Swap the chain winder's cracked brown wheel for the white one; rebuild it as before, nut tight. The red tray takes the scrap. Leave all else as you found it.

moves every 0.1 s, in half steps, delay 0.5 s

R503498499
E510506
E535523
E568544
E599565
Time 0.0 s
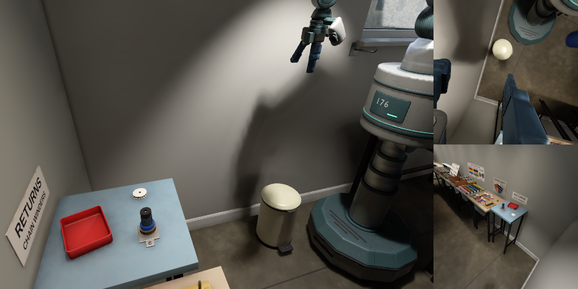C529 R593557505499600500539500408090e655419502

E617576
E617576
E598564
E564542
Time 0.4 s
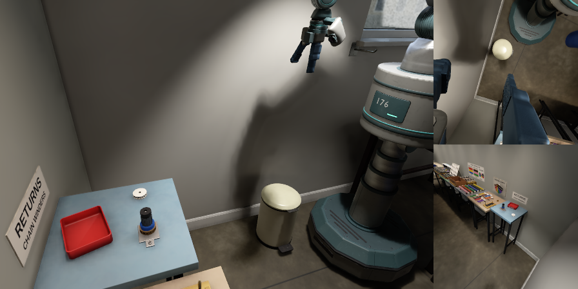C529 R593558505500600500539500408090e654419502

hold
hold
hold
hold
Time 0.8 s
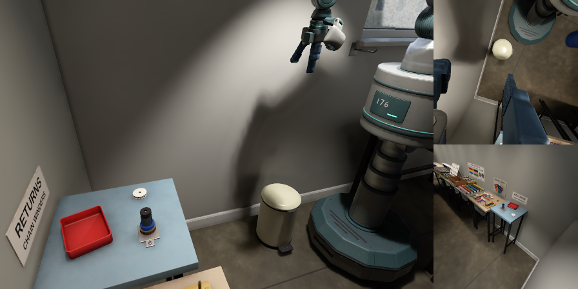C529 R593558505500600500539500408090e654419502

hold
hold
hold
B503503500
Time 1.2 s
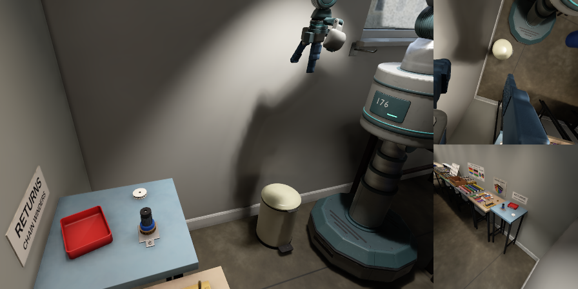C529 R593558505500600500539500408090e654419502

B510508500
B518515500
B526522500
B533529500
B540534500
B545538500
B549541500
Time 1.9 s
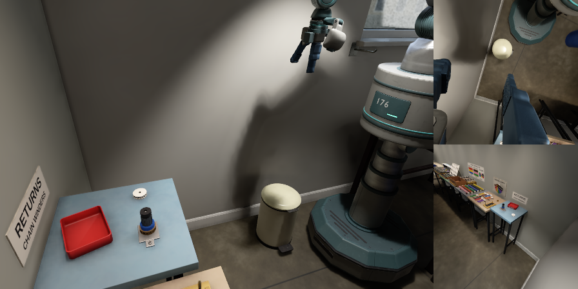C529 R592557503499600499539500408090e652419498

B551543501
B553545501
B554546500
B554546500
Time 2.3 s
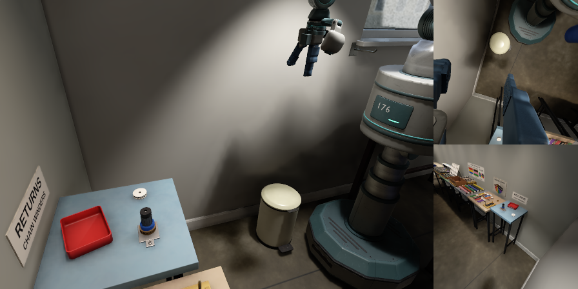C529 R584558488500600499539500408090e646419485

B552544500
B548541500
B543537500
R504496502 B538532501
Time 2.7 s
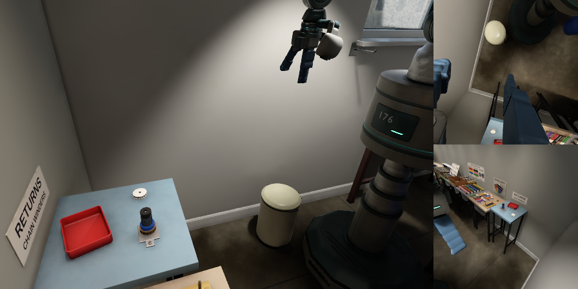C529 R570558460500600500539500408090e630419454

B533527501
B526522500
B518515500
B509508500
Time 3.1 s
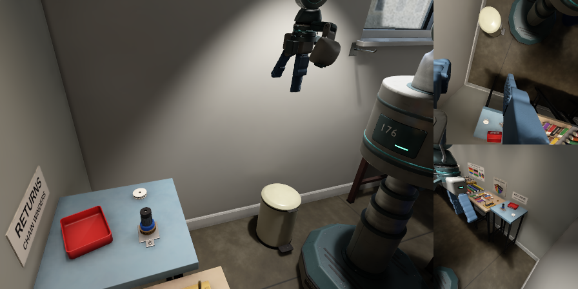C529 R558558435500600500539500408090e618419430

B505502500
B510499500
B522498500
B535497500
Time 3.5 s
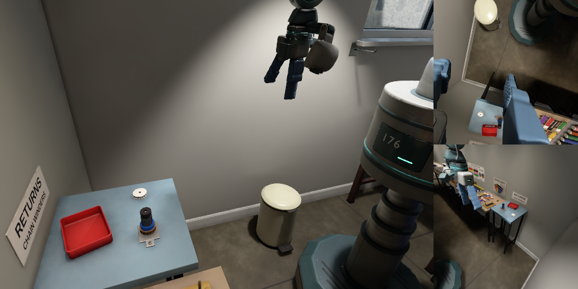C529 R551557421500600500539500408090e613419418

B546497500
B555496500
B561496500
B566495501
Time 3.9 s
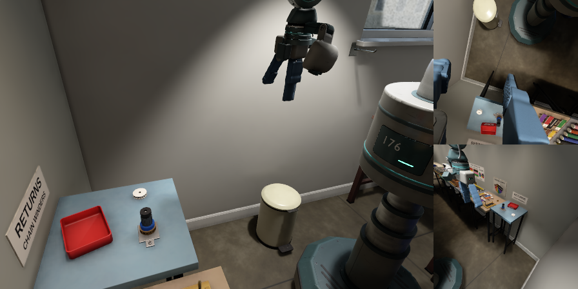C529 R548557418499600499539500408090e607419414

B568495501
B567495500
B564495500
B559496501
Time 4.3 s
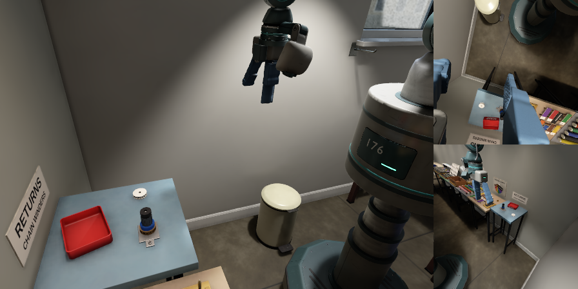C529 R531557412499600500539500408090e592419409

B552497501
B543497500
B532497500
B520498500
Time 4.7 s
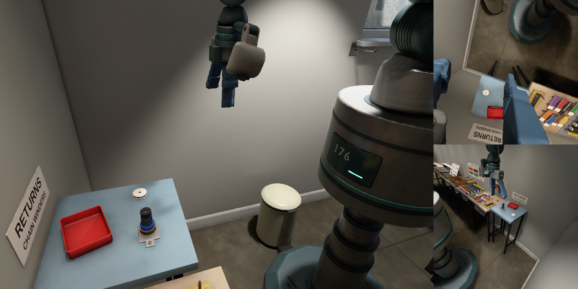C529 R501558401500600500539500408090e560419398

hold
hold
hold
hold
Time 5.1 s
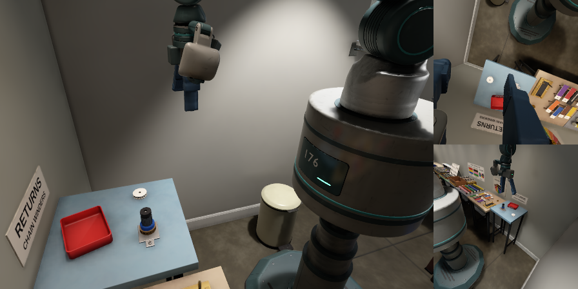C529 R482557394500600500540500408090e543419392

hold
hold
hold
R502500496500504500460
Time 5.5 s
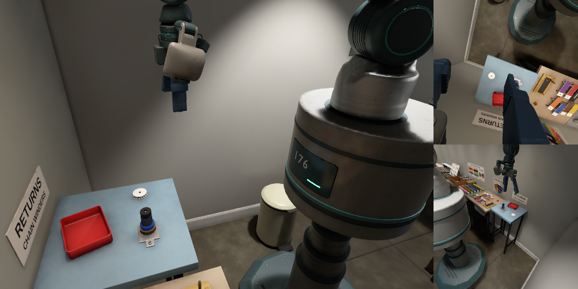C529 R479557394499600500540500408090e541419391

R493516482500520500460
R482534464500538500460
R473552450502558501460
R467562439502572501483
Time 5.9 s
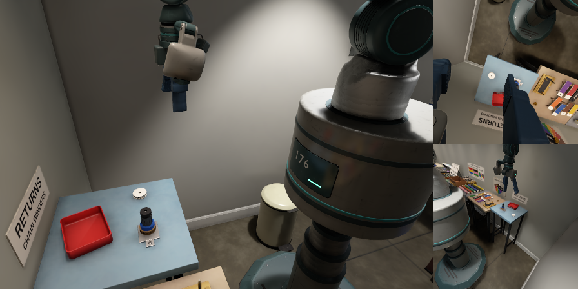C529 R479557394500600500540500408090e540419391

R466570434500578502500
R465570436500580502500
R464568438500582502500
R464568439501584502500
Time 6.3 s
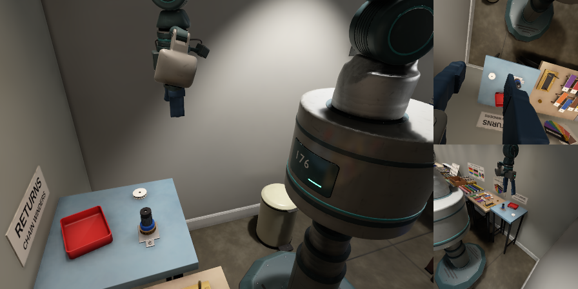C529 R476563389500600500521500402050e533423388

R466568439499584503500
R467568443499580503500
R472558450500572503500
R476548460500560503500
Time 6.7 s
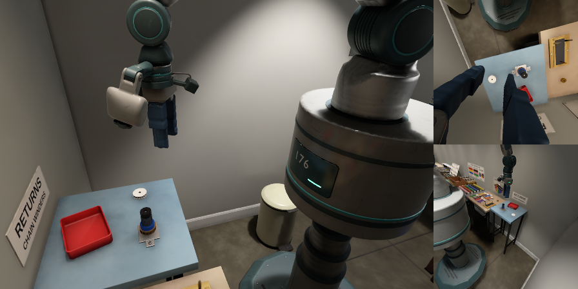C529 R469576377500600500472501404041e523432382

R485532471499544502500
R491522482499530502500
R495508491
R501502496499504502500
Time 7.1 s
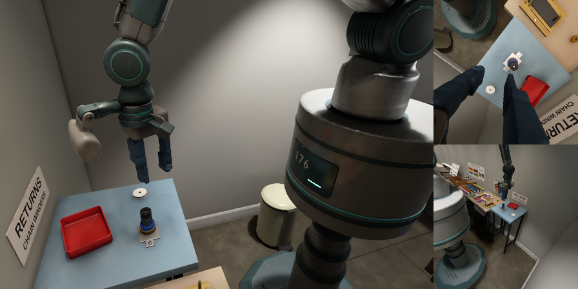C529 R461593363501600501419501441041e510448372

hold
hold
hold
hold
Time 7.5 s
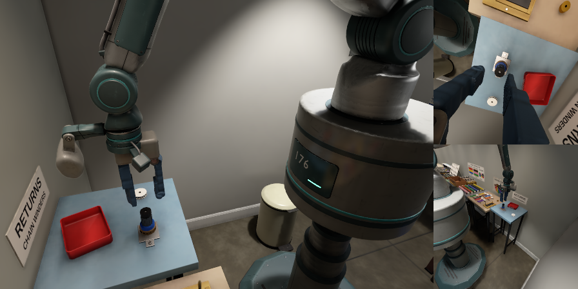C529 R457599358500600500405501468041e506453369

R502496501
R504494501
hold
hold
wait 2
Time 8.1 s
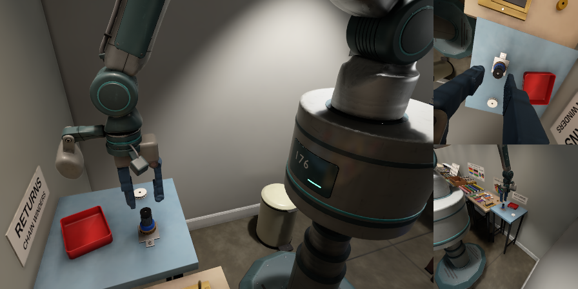C529 R457600358500600500405500468041e507453369

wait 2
R502518501500500500495
R504538501
R505548504
R503544503500502500500
R504534501
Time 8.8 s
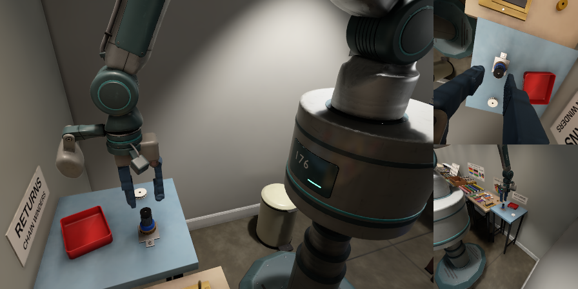C529 R458599358500600500405500468041e507453369

R506522502
R506510502
hold
hold
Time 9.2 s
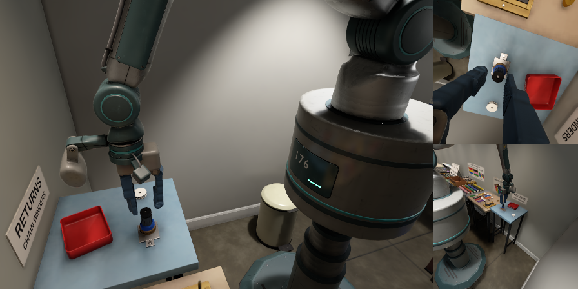C529 R458607358500600500405500468036e503459368

R503496499500500500476
hold
hold
hold
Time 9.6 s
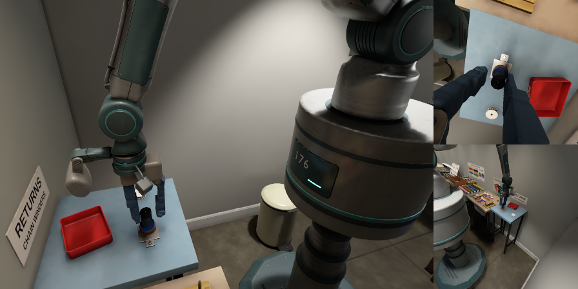C529 R459612359500600500405500469036e502462368

hold
hold
hold
hold
R503496497500470500500
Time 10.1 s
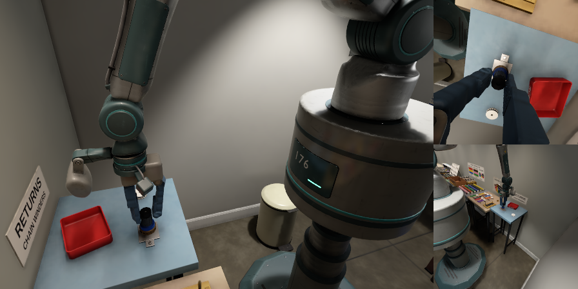C529 R459612359500600500405500469025e502462368

R506496494500438500500
R509496493500406500500
R511496493500388500500
R514496493498380499500
R514496495499380498500
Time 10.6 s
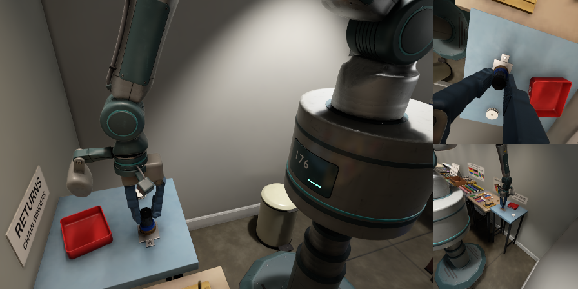C529 R459612359500600500405500469024e502462368

R514496496499380498500
R514496499500380498500
R514496502500382498500
R512496503500382498500
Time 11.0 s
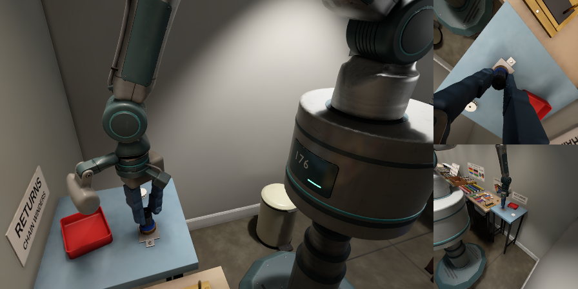C529 R460612357499600500449500414024e502461367

R511496505501382498500
R509496505498382499500
R508496506499382498500
R506496506499382498500
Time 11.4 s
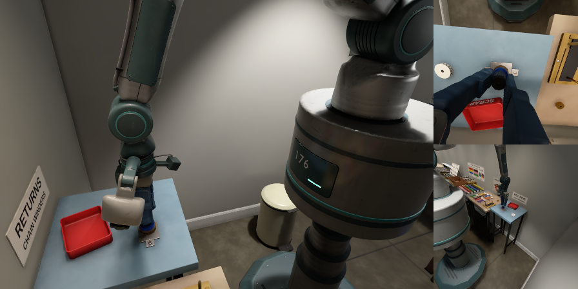C529 R463612357499600500533500406024e503460367

R504496507501384498500
R502496506502384498500
R499496506500382498500
R498496506500382500500
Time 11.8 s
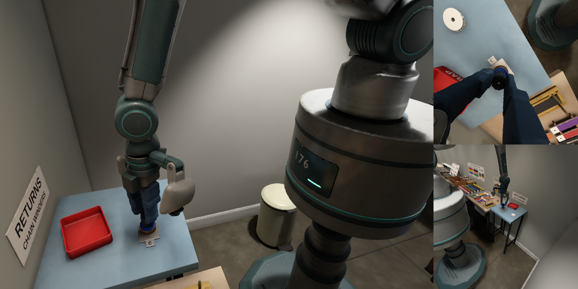C529 R465612359499600500588500453024e503459368

R498496503500382500500
R496496501500386500500
R497496499500400500500
R499496498500422500500
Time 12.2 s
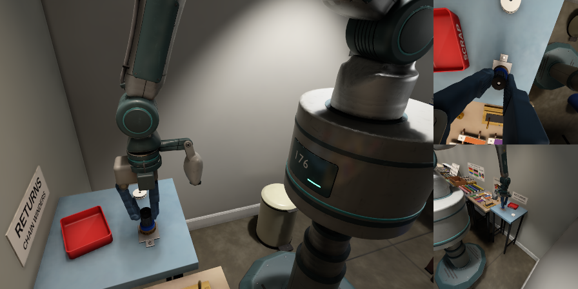C529 R464612362500600500590500544024e503459370

R504496497500456500500
R506496498500484500500
hold
hold
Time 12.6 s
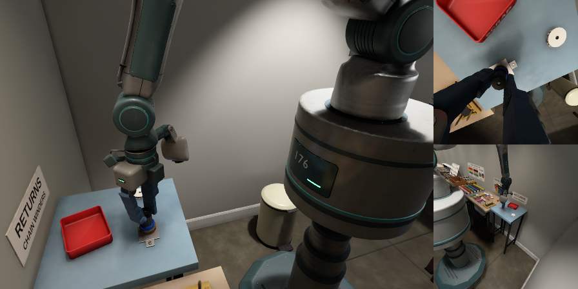C529 R462612363500600500536500593024e502459371

R508496498500500500511
hold
hold
hold
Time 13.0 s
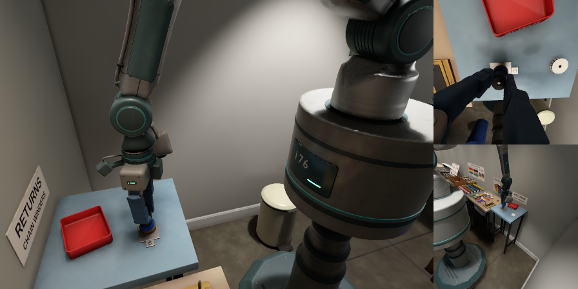C529 R461612363500600500500500600024e502460371

hold
hold
R502498498500506500500
R504496500500530500500
R508496502500558500500
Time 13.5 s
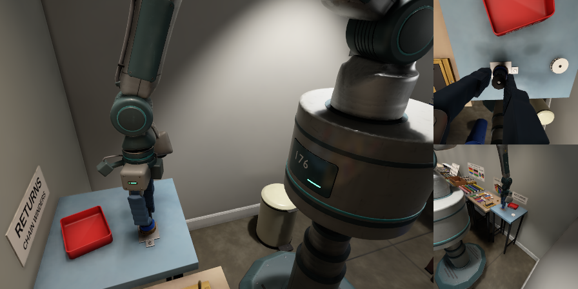C529 R462611363500600500500500600035e502460371

R512494501500584500500
R514496497500602500500
R514496491500610500500
R512498490502612499500
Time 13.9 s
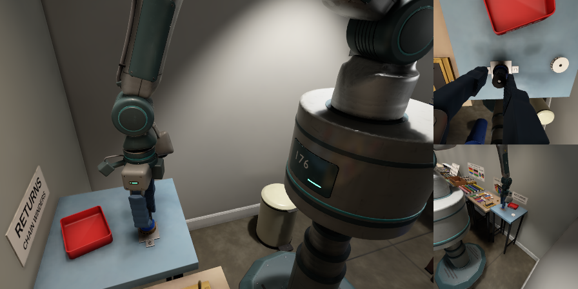C529 R462611363500600500501500600035e502460371

R510496487500612500500
R506496487500610500500
R504496486500610500500
R501498486502610500500
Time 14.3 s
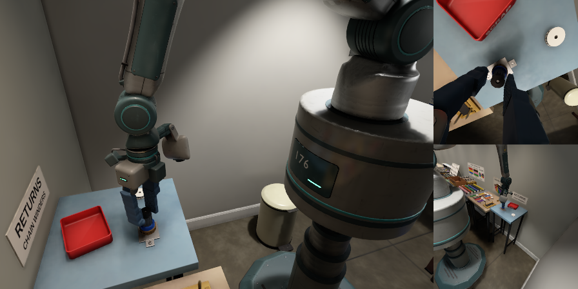C529 R464611363500600500562500579035e503459370

R500498486502612500500
R497498486500612500500
R493498490499612503500
R491498491501612502500
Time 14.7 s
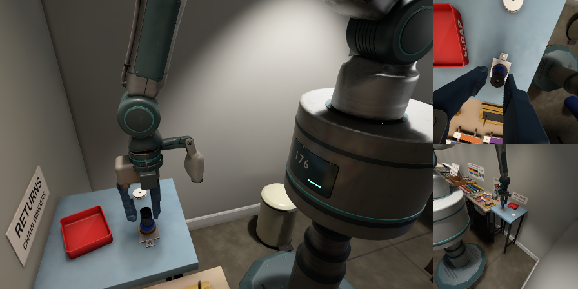C529 R465611360500600500599500510035e503458368

R488496492500612500500
R487496494500612500500
R487498500499614502500
R488498502502614502500
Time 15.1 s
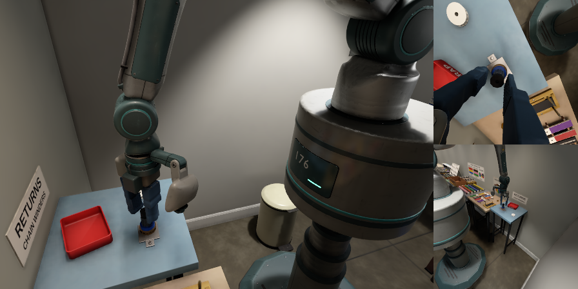C529 R465611358500600500582500443035e504459367

R488498505502616502500
R489498507501616502500
R492498511501616502500
R493496514500616500500
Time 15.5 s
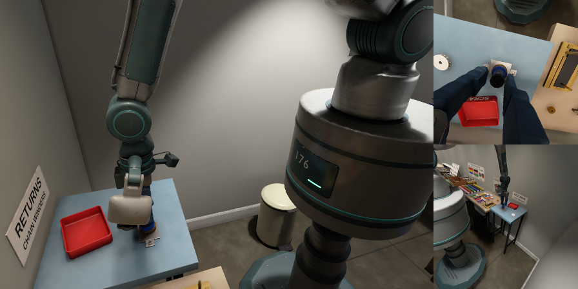C529 R462611356501600500515500401035e503460366

R494498513500616500500
R497498514501616503500
R503498513501616502500
R505496514502616500500
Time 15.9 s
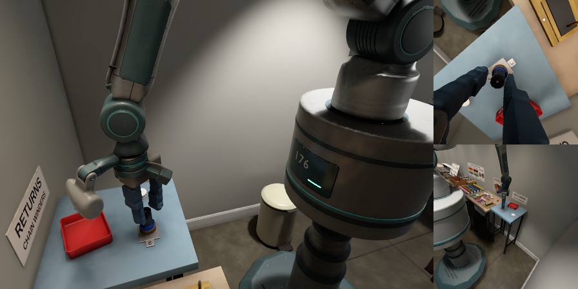C529 R459611357500600500428500430035e502461367

R508496513502616500500
R509498511501614502500
R512498507501596502500
R511498503500574500477
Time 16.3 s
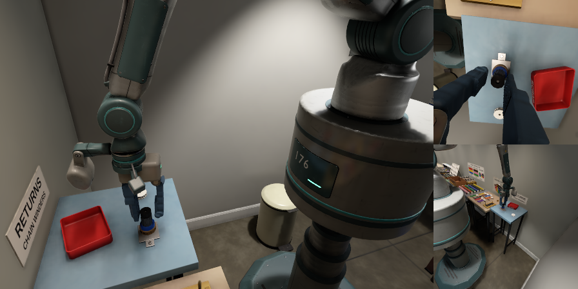C529 R458611360500600500400500497035e502461369

R508496498500542500500
hold
hold
R502496501500494500500
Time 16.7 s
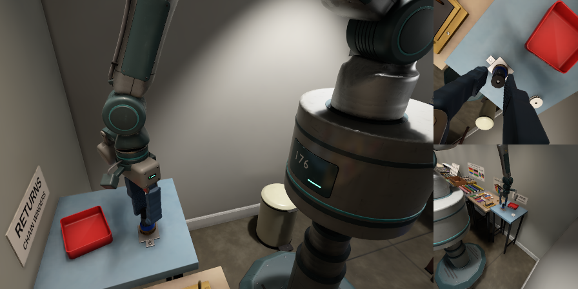C529 R459611363500600500438500578035e502460371

R499496497500472500500
R497496497498444499500
R495496493498414499500
R495496489498396499500
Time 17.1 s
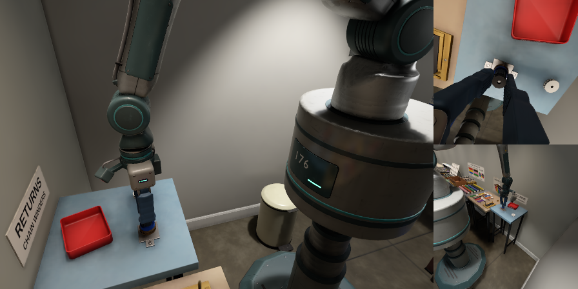C529 R460611363500600500460500592024e502460371

R497496489499386499500
R498496487499384498500
R501496487497384499500
R504496487498384498500
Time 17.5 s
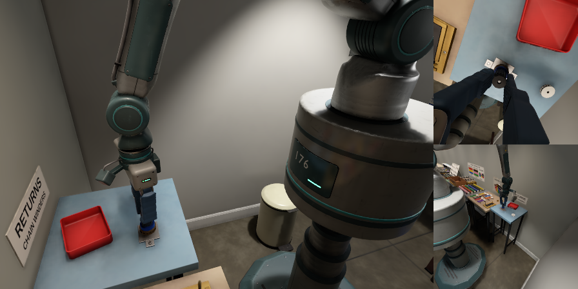C529 R460611362500600500436500577024e502460370

R507496486498384498500
R509496488499384498500
R512496490499384497500
R513496490500386497500
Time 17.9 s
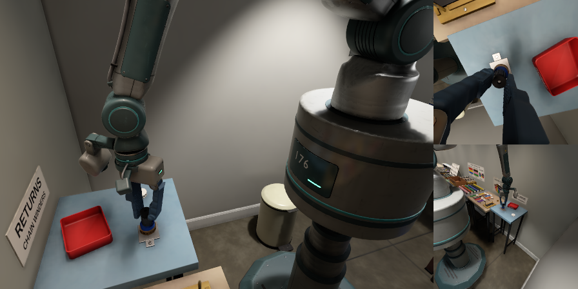C529 R459611360499600501400499505024e502461369

R515496493500386497500
R516496496501386497500
R516496500501386496500
R516496501502386496500
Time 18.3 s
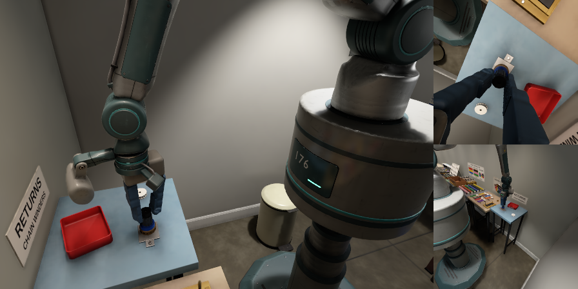C529 R459611358499600500430499429024e503460367

R516496504500386498500
R515496506501386498500
R512496508501388498500
R510496510501388499500
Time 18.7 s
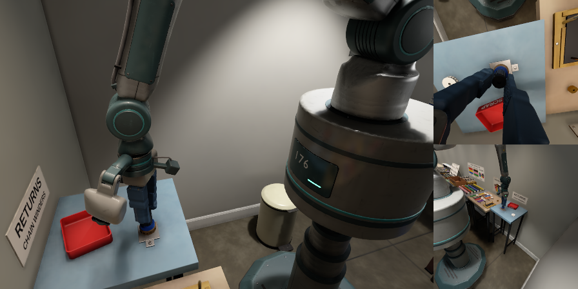C529 R461611357499600500495500400024e503460367

R508496512500390500500
R505496511500390500500
R502496512500388500500
R500496512500388500500
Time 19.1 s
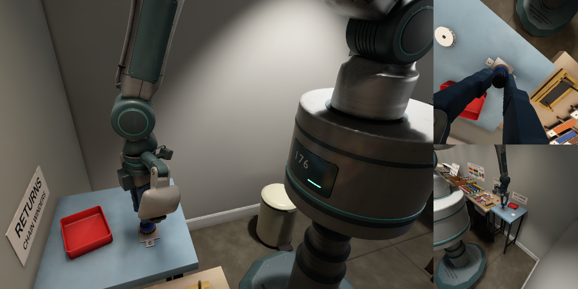C529 R464611358500600500577500436024e503459368

R498496510500388500500
R496496509502390501500
R495496507502388501500
R494496505500390500500
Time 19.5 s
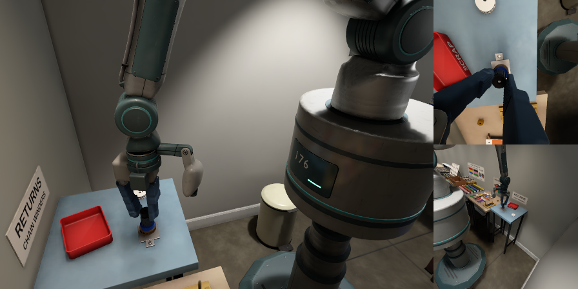C529 R465611360500600499599500511024e503458369

R495496503500406500500
R496496501500428500500
R498496500500458500500
hold
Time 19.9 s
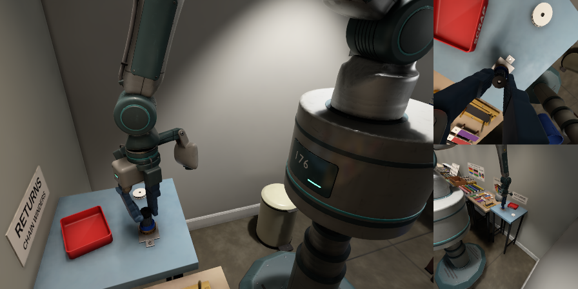C529 R464611362500600500561500580024e503459370

hold
hold
R504496500500500500511
hold
